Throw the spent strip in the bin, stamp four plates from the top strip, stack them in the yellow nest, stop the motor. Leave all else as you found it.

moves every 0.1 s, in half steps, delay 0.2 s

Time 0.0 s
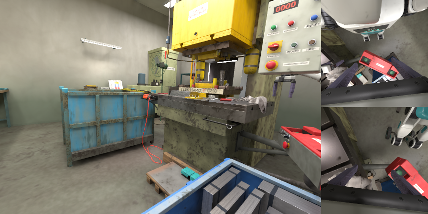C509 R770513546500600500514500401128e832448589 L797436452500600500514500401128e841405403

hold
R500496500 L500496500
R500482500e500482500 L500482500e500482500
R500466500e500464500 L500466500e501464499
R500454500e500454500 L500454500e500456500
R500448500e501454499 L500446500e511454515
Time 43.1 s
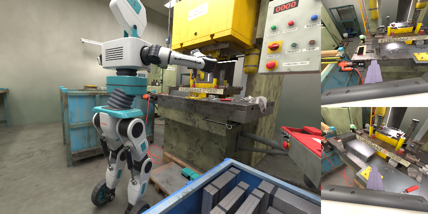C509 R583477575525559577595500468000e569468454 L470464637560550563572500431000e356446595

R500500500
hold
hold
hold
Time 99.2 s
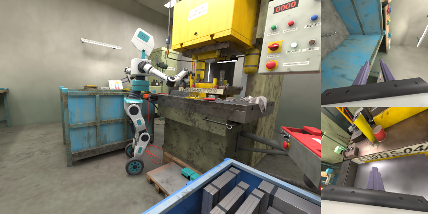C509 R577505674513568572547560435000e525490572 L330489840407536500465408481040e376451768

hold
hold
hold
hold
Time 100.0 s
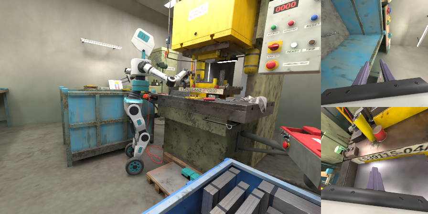C509 R577505674513568572547560435000e525490572 L330489840407536500465408481040e376451768

hold
hold
hold
R500502500
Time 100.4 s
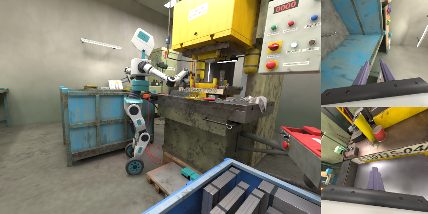C509 R577505674513568572547560435000e525490572 L330489840407536500465408481040e376451768

R501508499
R503512497
R503512497
R503510497
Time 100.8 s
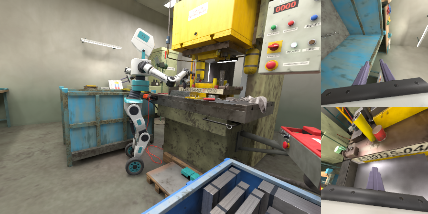C509 R577506674513568572547560435000e525490572 L330489840407536500465408481040e376451768

R503510497
R501508499
R503508500
R503506500
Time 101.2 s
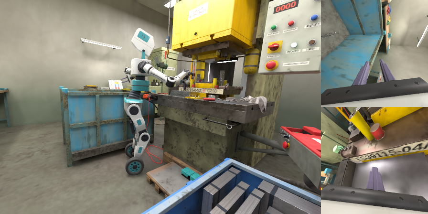C509 R577508673513568572547560435000e524491572 L330489840407536500465408481040e376451768

R500506500
R499506499
R500506500
R500506500
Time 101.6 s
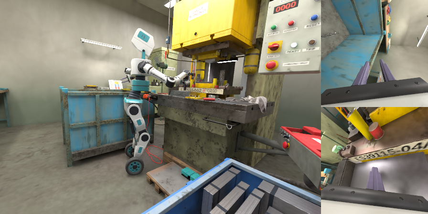C509 R578510673513568572547560435000e524492572 L330489840407536500465408481040e376451768

R500508500
R500508500
R500506500
R500506500
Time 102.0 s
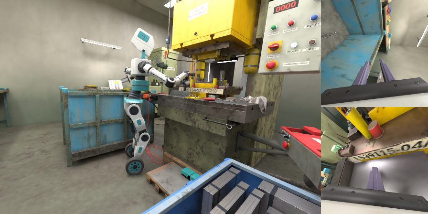C509 R578511673513568572547560435000e524492571 L330489840407536500465408481040e376451768

R500510500500500500500
hold
R500500500
hold
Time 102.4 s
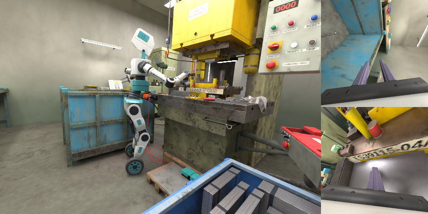C509 R578512673513568572547560435000e523493571 L329489840407536500465408481040e376451768

hold
hold
hold
hold
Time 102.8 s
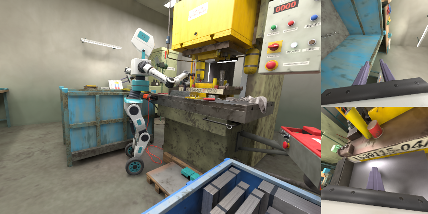C509 R578511673513568572547560435000e523493571 L330489840407536500465408481040e376451768

hold
hold
hold
R500504500
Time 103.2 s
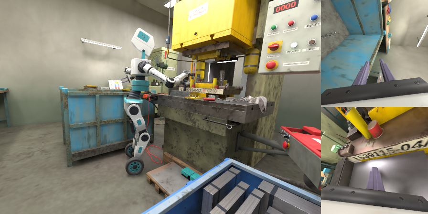C509 R578511673513568572547560435000e523493571 L330489840407536500465408481040e376451768

R499506499
R486506491
R473506479
R465506473
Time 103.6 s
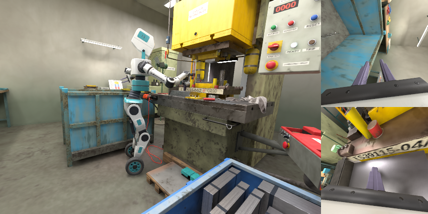C509 R578512673513568572547560435000e523493571 L330489840407536500465408481040e376451768

R465506473
R469506474
R470504476
R476488479500500503500
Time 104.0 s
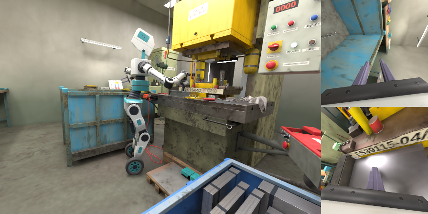C509 R572512668514568572547560435000e520494564 L330489840407536500465408481040e376451768

R480470481500502503512
R475456472505504503500
R464452460511506503522
R461454454514508504500
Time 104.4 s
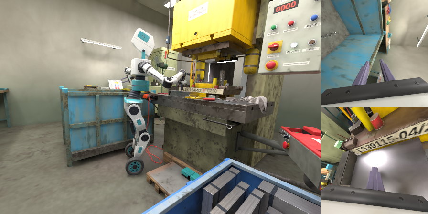C509 R567509664513568572546561435000e517493559 L330489840407536500465408481040e376451768

R464458457514508504525
R471468467510506505500
R479480476507504505500
R489490488
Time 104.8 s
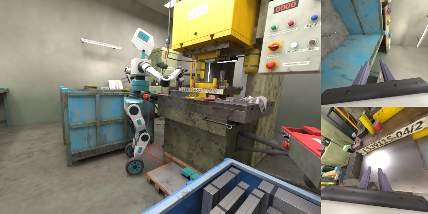C509 R559499655517561577541567438026e510491547 L330489840407536500465408481040e376451768

hold
hold
hold
hold
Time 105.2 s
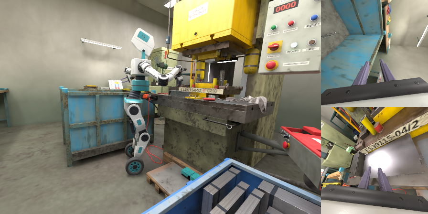C509 R556496651517559579538570440026e506489542 L330489840407536500465408481040e376451768

hold
hold
hold
hold
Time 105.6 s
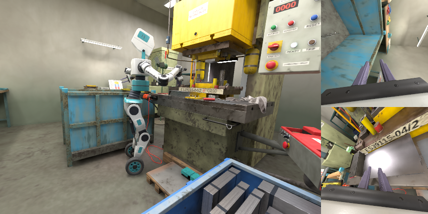C509 R556496651517559579538570440026e507489543 L330489840407536500465408481040e376451768

hold
hold
hold
hold
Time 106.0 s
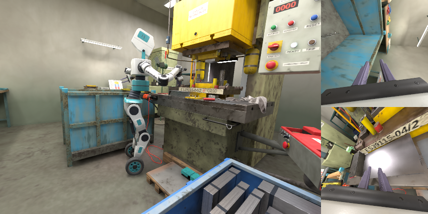C509 R556496651517559579538570440026e507489543 L330489840407536500465408481040e376451768

hold
hold
hold
hold
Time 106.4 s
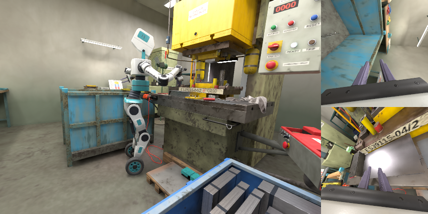C509 R556496651517559579538570440026e507489543 L330489840407536500465408481040e376451768

hold
hold
hold
hold
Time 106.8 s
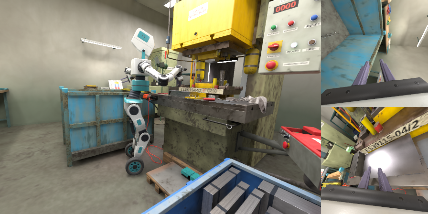C509 R556496651517559579538570440026e507489543 L330489840407536500465408481040e376451768

hold
hold
hold
hold
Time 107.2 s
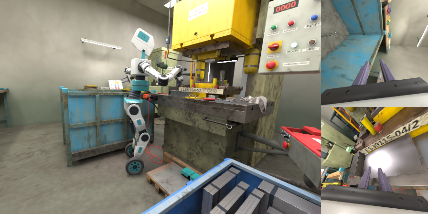C509 R556496651517559579538570440026e507489543 L330489840407536500465408481040e376451768

hold
hold
hold
hold
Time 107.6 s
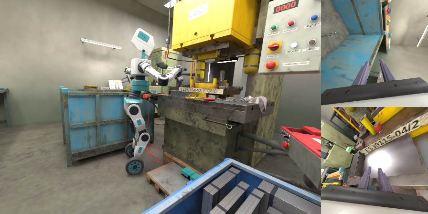C509 R556496651517559579538570440026e507489543 L330489840407536500465408481040e376451768

hold
hold
hold
hold
